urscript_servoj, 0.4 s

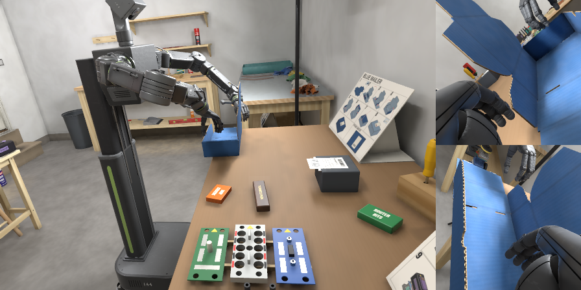R joints 81 42 -109 128 44 -53 51, 387 -51 957, -5 -8 -100, 64 76 -10, 63, tips 12 1 104, 18 77 105, 3 77 105, -10 77 102, -24 79 90. L joints 77 59 -118 82 0 39 62, 503 239 911, 14 -38 -91, -31 86 -40, 43, tips 13 -11 105, 18 -67 106, 3 -67 105, -10 -67 103, -23 -69 92. Torso joints 814. Base. Camera 619 -1187 1360, -16 91 -38, 99 14 -10
servoj([1.4214, 0.7417, -1.8992, 2.2357, 0.7653, -0.9233, 0.8819]) # right
rq_move(55) # right
set_thumb([0.012, 0.001, 0.104]) # right
set_index([0.018, 0.077, 0.105]) # right
set_middle([0.003, 0.077, 0.105]) # right
set_ring([-0.010, 0.077, 0.102]) # right
set_little([-0.024, 0.079, 0.090]) # right
servoj([1.3486, 1.0298, -2.0609, 1.4226, -0.0044, 0.6738, 1.0810]) # left
rq_move(118) # left
set_thumb([0.013, -0.011, 0.105]) # left
set_index([0.018, -0.067, 0.106]) # left
set_middle([0.003, -0.067, 0.105]) # left
set_ring([-0.010, -0.067, 0.103]) # left
set_little([-0.023, -0.069, 0.092]) # left
set_torso([0.814])
set_base([0.000, 0.000, 0.0000])

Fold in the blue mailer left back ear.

servoj([1.3514, 0.6272, -1.8246, 2.2525, 0.6988, -1.1939, 1.2415]) # right
rq_move(15) # right
set_thumb([0.012, -0.006, 0.104]) # right
set_index([0.018, 0.085, 0.105]) # right
set_middle([0.003, 0.083, 0.105]) # right
set_ring([-0.010, 0.084, 0.102]) # right
set_little([-0.024, 0.083, 0.089]) # right
set_thumb([0.013, -0.012, 0.105]) # left
set_index([0.018, -0.066, 0.106]) # left
set_middle([0.004, -0.068, 0.105]) # left
set_little([-0.023, -0.068, 0.092]) # left
set_base([0.000, 0.000, 0.0002])
